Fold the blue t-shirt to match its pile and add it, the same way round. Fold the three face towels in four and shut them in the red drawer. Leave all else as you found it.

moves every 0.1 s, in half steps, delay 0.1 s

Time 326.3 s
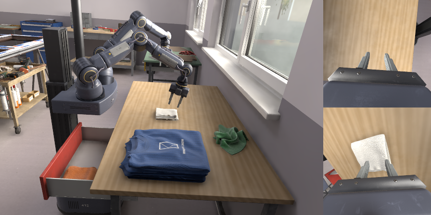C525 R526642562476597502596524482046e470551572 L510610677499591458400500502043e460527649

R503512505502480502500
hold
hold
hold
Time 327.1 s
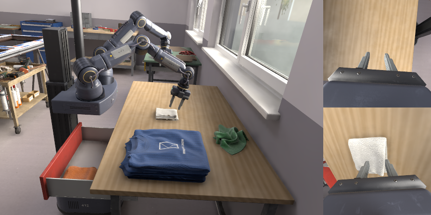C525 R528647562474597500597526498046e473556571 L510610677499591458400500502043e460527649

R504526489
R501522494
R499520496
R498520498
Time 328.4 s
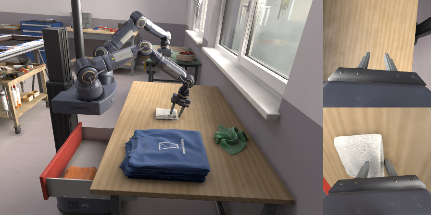C525 R529658560474597500597526498047e476562569 L510610677499591458400500502043e460527649

R494500499499500504490
R492500499499500504490
R492500499501500504500
R494500499502500502490
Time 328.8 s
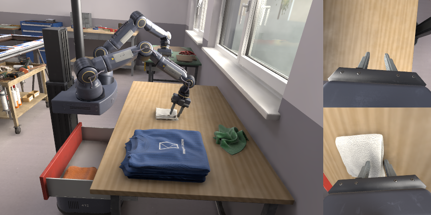C525 R528658560471596500596529499037e477563569 L510610677499591458400500502043e460527649

R494500497500500502490
R492500499499500504490
R492500499499500504500
R492500499501500504490
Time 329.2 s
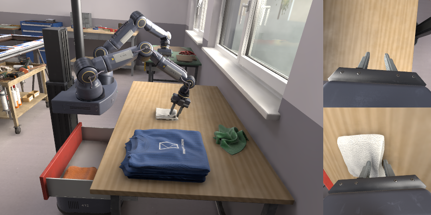C525 R527658560468595500595532499028e477564568 L510610677499591458400500502043e460527649

R492502499501500504490
R492502499499500504490
R492502499499500504490
R494502497500500502490e504512503
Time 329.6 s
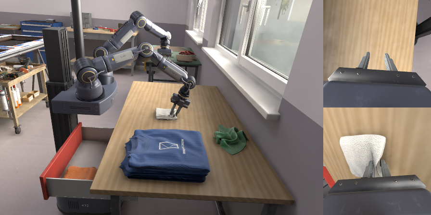C525 R526658560466594500594534498021e478565568 L510610677499591458400500502043e460527649

R494502497502500502490e501512504
R494502499500500500490e504508503
R496502497500500500500
R498502498500500500492
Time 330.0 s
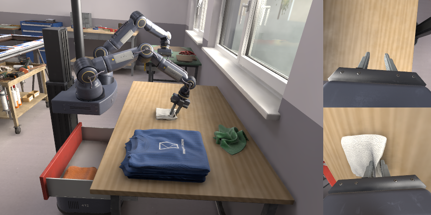C525 R525658560464593500593536498017e478566568 L510610677499591458400500502043e460527649

R498504498500500500492
R498504498500500498492
hold
hold
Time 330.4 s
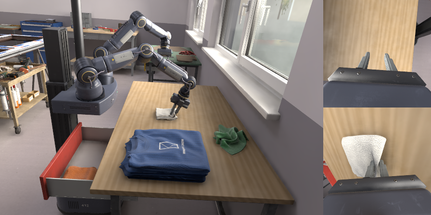C525 R525658560464593500593536499014e478566568 L510610677499591458400500502043e460527649

R498494498
R496486497501500496500
R494474499499500492500
R490464498500500490500
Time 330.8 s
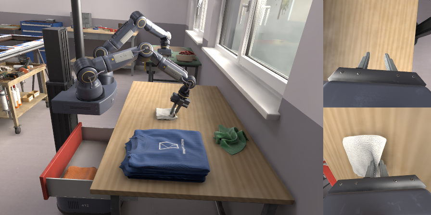C525 R525656560465594501594535499014e477564568 L510610677499591458400500502043e460527649

R488460498500500490500
R488464498500500490500
R486464500500500488500
R484464499500500488500e471462517
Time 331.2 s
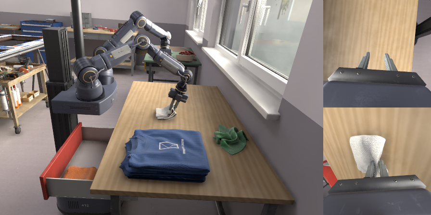C525 R523649560472596500596528498013e472554571 L510610677499591458400500502043e460527649

R486470500499500492500
R488480498499500494500
R492490497
hold
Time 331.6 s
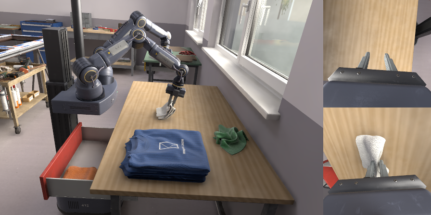C525 R520643560478598500598522498013e466547574 L510610677499591458400500502043e460527649

hold
hold
hold
R496486499500502498500
R492472499501502496500
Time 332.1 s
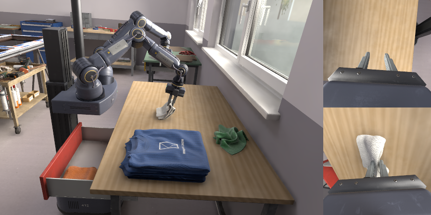C525 R520642560479598500598521498013e466546574 L510610677499591458400500502043e460527649

R486458498499504494500
R479450494499506496500
R475446493499506496500
R473450489499506496500e465464504
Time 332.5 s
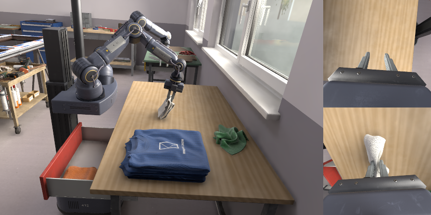C525 R517633560482598500598518495013e458537574 L510610677499591458400500502043e460527649

R470454486499506496500e463466504
R466456486499508496500e462466499
R465456482499514496500e460466497
R462454475497522495500e458466497
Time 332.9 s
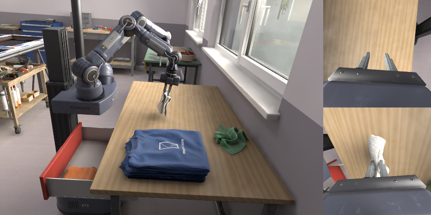C525 R510623557486599500598514489013e449528574 L510610677499591458400500502043e460527649

R458456464497526495500e458466495
R453456455497528495500e457466490
R451456446497528495500e456466486
R447458442497528495500e456468484
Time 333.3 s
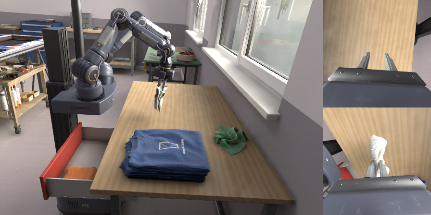C525 R501613549490599501595510470013e439520572 L510610677499591458400500502043e460527649

R444464437496530497500e458470484
R443470435496530497500e460476485
R443478435497528495500e462480487
R442486439497528495500e468484488
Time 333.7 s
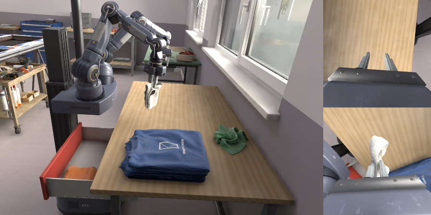C525 R491607538493600501587507452013e431515569 L510610677499591458400500502043e460527649

R440492440500530498500e474486485
R436498440502530500500e481486482
R436500440504530501500e485488479
R432500437504532501500e488488477
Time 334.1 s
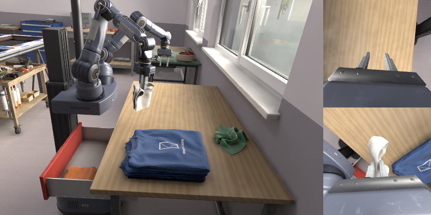C525 R478605525495600502575505434013e424512565 L510610677499591458400500502043e460527649

R428502436504532501500e492490476
R428502436506530501500e496490475
R428504436506532501500
R428504438504532501500
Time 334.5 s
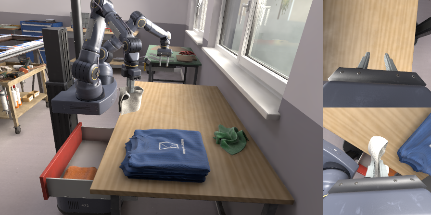C525 R463605512496600507558508419013e421509560 L510610677499591458400500502043e460527649

R429504445504532501500
R430504451504532501500
R434504458504530501500
R439506467506528501500
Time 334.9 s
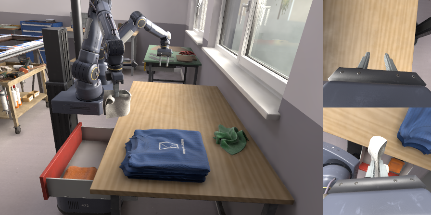C525 R448607500499599512537511408012e421507554 L510610677499591458400500502043e460527649

R437514475508526503500
R436522482507520505500
R435532490508516503500
R434540494509516504500
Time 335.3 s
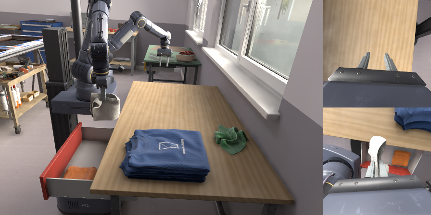C525 R434610494500599517519516403012e423506547 L510610677499591458400500502043e460527649

R435548501509516504500e518498436
R444548504508516503500e517502440
R467530504
R488508500502502502500
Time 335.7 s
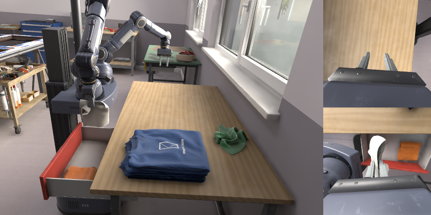C525 R421620494501597523507523403012e425505533 L510610677499591458400500502043e460527649

R498498500
hold
R498500500500502500500
hold
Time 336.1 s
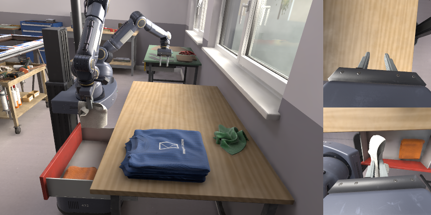C525 R420621494500597524506524403012e425505532 L510610677499591458400500502043e460527649

R496502501502502500500
R487518504504508501500
R478540508508512503500
R479548513508510503500
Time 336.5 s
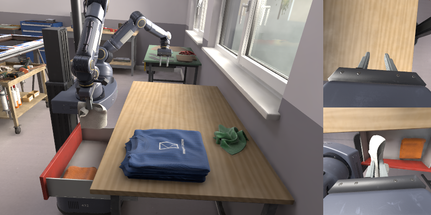C525 R419623495500597525503525403012e424505529 L510610677499591458400500502043e460527649

R488548512506506501500
R491548515
R491550515504502501500
R494550513
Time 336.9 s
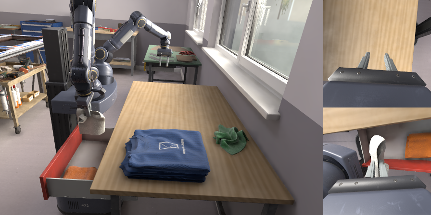C525 R416634498500596529498529404012e412506512 L510610677499591458400500502043e460527649

R496550509
R498552510502500500500
R498552512
R496550511502500500500
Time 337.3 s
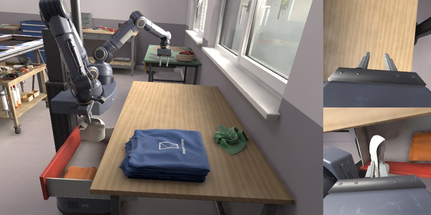C525 R415645500501595531498531405012e389516490 L510610677499591458400500502043e461527649

R494546511504500501500e489552437
R495544507e486556441
R497540506502500500500e489554449
R496536499502500500500e489548459
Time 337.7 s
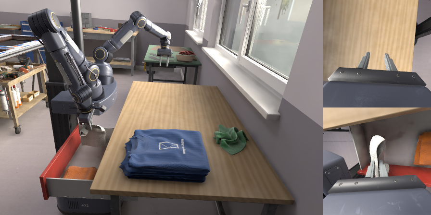C525 R415656502500594533499533406012e386528475 L510610677499591458400500502043e461527649

R497532491e484546467
R497530481e476542473
R498528475e471542479
R499526473e466542484
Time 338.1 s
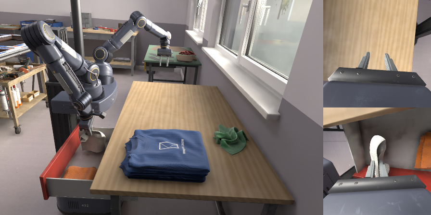C525 R415664501500594534499534406012e382538468 L510610677499591458400500502043e461527649

R497524471e464540487
R497524469e461542489
R498524467e463544489
R498526467498500500500e465544492
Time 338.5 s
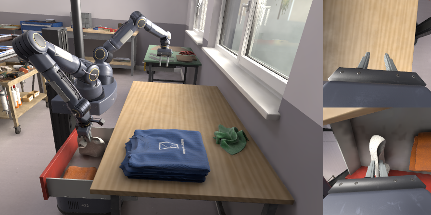C525 R414669494500594534499534406012e374547465 L510610677499591458400500502043e461527649

R499528469496500499500e471544493
R499530471496502501500e475544491
R499530471494502501500e479544492
R499530473492500499500e476544496
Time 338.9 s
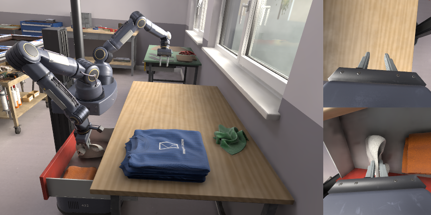C525 R414676486500595532498532405012e366560463 L510610677499591458400500502043e461527649

R498532475492500499500e476546498
R498532477492500501500e485540495
R498532477490500500500e493536495
R500532480488500500500e486540498
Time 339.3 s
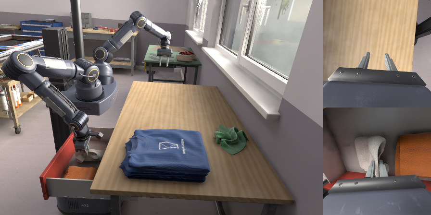C525 R414683482500596527498527404012e363567462 L510610677499591458400500502043e461527649

R499530482488500500500e490536498
R498526487490500500500
R499518492492500501500
R499508496
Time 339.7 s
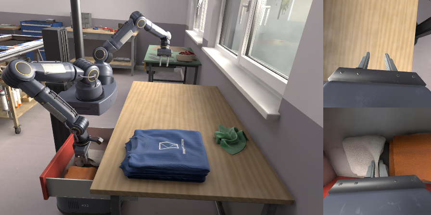C525 R414690478500598519498519402012e362575461 L510610677499591458400500502043e460527649

R498502500
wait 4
R498500502
hold
hold
R498498500496500499511
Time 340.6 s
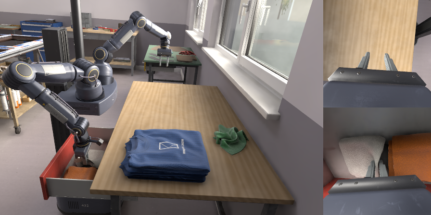C525 R414691477500598517498517402012e362575461 L510610677499591458400500502043e460527649

R498496498496500499518
R499494496494500499500
R499494492492500499514
R499492492492500501500
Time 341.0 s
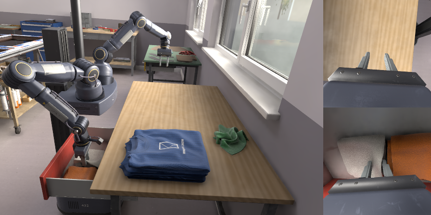C525 R414690477500599514498514401034e361575461 L510610677499591458400500502043e460527649

R499488494492500501500
R499480496492500501500
R499472496494500499504
R498464498
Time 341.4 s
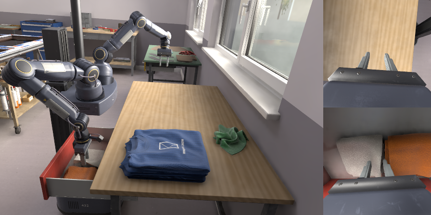C525 R414687475500600508498508400038e361572462 L510610677499591458400500502043e460527649

R499460504498500500503
R501452508
R500446512500500500503
R501440516
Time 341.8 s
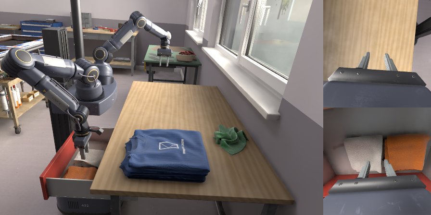C525 R414677476500600507498507400044e361563464 L510610677499591458400500502043e460527649

R503440519
R502462513
hold
hold
